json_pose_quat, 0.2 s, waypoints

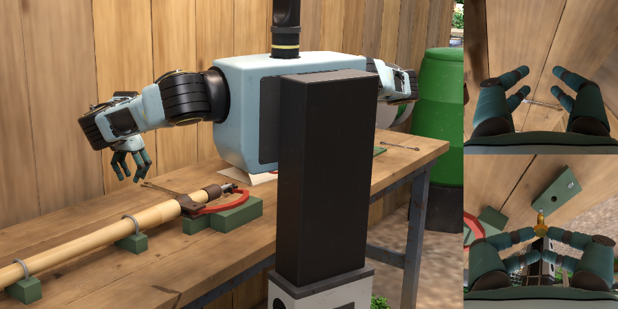R 333 -242 97, -26 19 -95, -43 -90 -6, 12, tips 19 -14 109, 19 14 109, -19 9 106, -19 -8 106. L 571 176 109, -1 -2 -100, 81 59 -2, 34, tips 19 25 131, 19 -25 131, -19 -25 131, -19 25 131. Base. Camera -994 736 681, 83 -48 -30, -50 -87 0
{"right": {"position": [0.333, -0.242, 0.097], "rotation": [0.066, -0.963, 0.213, 0.148], "gripper": 0.012, "thumb": [0.019, -0.014, 0.109], "index": [0.019, 0.014, 0.109], "middle": [-0.019, 0.009, 0.106], "ring": [-0.019, -0.008, 0.106]}, "left": {"position": [0.571, 0.176, 0.109], "rotation": [0.002, 0.453, 0.892, -0.010], "gripper": 0.034, "thumb": [0.019, 0.025, 0.131], "index": [0.019, -0.025, 0.131], "middle": [-0.019, -0.025, 0.131], "ring": [-0.019, 0.025, 0.131]}, "base": [0.000, 0.000, 0.000]}

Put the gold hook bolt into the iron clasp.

{"right": {"position": [0.339, -0.215, 0.112], "rotation": [0.074, -0.988, 0.036, 0.133], "gripper": 0.000, "thumb": [0.019, -0.011, 0.108], "index": [0.019, 0.010, 0.107], "middle": [-0.019, 0.011, 0.107], "ring": [-0.019, -0.011, 0.107]}, "left": {"position": [0.571, 0.177, 0.109], "rotation": [0.001, 0.454, 0.891, -0.011], "thumb": [0.019, 0.026, 0.131], "index": [0.019, -0.026, 0.131]}}
